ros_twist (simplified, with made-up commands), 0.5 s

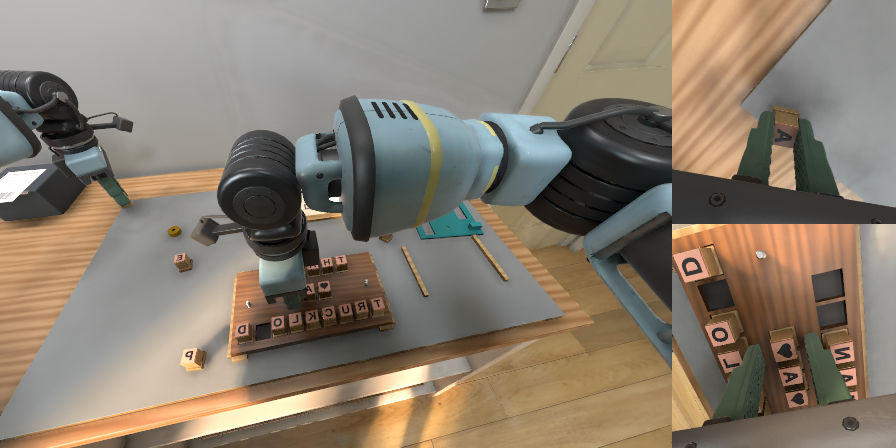R 405 68 877, 0 0 -100, 98 20 0, 34. L 634 477 870, 0 0 -100, -76 -64 0, 17. Base. Head 0 47. Camera 220 0 1224, 68 0 -73, 0 -100 0

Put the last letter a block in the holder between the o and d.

right_twist: {linear: {x: 0.041, y: -0.136, z: 0.091}, angular: {x: 0.00, y: 0.00, z: 0.00}}
right_gripper: {position: 0.034}
left_twist: {linear: {x: -0.082, y: -0.107, z: 0.069}, angular: {x: 0.00, y: 0.01, z: -1.07}}
left_gripper: {position: 0.000}
cmd_vel: {linear: {x: 0.000, y: 0.000}, angular: {z: 0.000}}
head: {pan: 0.00, tilt: 0.00}
